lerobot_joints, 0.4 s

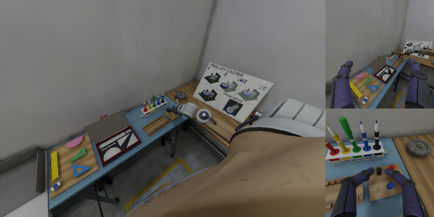R joints -4 30 -2 105 -11 -49 131, 476 -424 944, 76 -16 -63, -21 -98 0, 23, tips 0 -20 146, 0 19 147. L joints -24 43 52 130 -59 30 157, 329 310 1227, 62 -78 -7, -78 -62 8, 126, tips 0 75 146, 0 -74 147. Torso joints 628. Base. Head -37 46. Camera 78 -48 1499, 56 -42 -72, -60 -80 0
{"right_j1.pos": -4.4, "right_j2.pos": 29.9, "right_j3.pos": -1.5, "right_j4.pos": 105.0, "right_j5.pos": -10.6, "right_j6.pos": -49.5, "right_j7.pos": 131.3, "right_grip.pos": 18, "right_thumb_x.pos": 0.0, "right_thumb_y.pos": -20.5, "right_thumb_z.pos": 146.0, "right_index_x.pos": 0.0, "right_index_y.pos": 19.4, "right_index_z.pos": 146.7, "left_j1.pos": -23.8, "left_j2.pos": 42.7, "left_j3.pos": 52.2, "left_j4.pos": 130.2, "left_j5.pos": -59.4, "left_j6.pos": 30.3, "left_j7.pos": 157.4, "left_grip.pos": 100, "left_thumb_x.pos": 0.0, "left_thumb_y.pos": 74.6, "left_thumb_z.pos": 146.0, "left_index_x.pos": 0.0, "left_index_y.pos": -74.1, "left_index_z.pos": 146.5, "t1.pos": 628.2, "forward.pos": 0.0, "left.pos": 0.0, "turn_left.pos": 0.0, "pan.pos": -36.7, "tilt.pos": 45.9}

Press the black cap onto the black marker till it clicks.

{"right_j1.pos": -2.0, "right_j2.pos": 28.3, "right_j3.pos": -4.9, "right_j4.pos": 97.7, "right_j5.pos": -5.4, "right_j6.pos": -44.4, "right_j7.pos": 126.9, "right_grip.pos": 19, "right_thumb_x.pos": 0.0, "right_thumb_y.pos": -20.8, "right_thumb_z.pos": 146.0, "right_index_x.pos": 0.0, "right_index_y.pos": 18.6, "right_index_z.pos": 146.6, "left_j1.pos": -23.8, "left_j2.pos": 42.7, "left_j3.pos": 52.2, "left_j4.pos": 130.2, "left_j5.pos": -59.4, "left_j6.pos": 30.3, "left_j7.pos": 157.4, "left_grip.pos": 100, "left_thumb_x.pos": 0.0, "left_thumb_y.pos": 74.6, "left_thumb_z.pos": 146.0, "left_index_x.pos": 0.0, "left_index_y.pos": -74.1, "left_index_z.pos": 146.5, "t1.pos": 628.2, "forward.pos": 0.2, "left.pos": 0.0, "turn_left.pos": 0.0, "pan.pos": -36.7, "tilt.pos": 45.8}
